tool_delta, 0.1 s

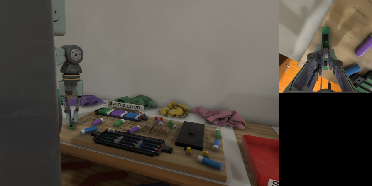R -252 259 711, 0 100 0, 98 0 21, 11. Base. Camera 316, 1 20 98, 100 -5 0

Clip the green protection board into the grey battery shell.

R486523480500500488489 B500500500
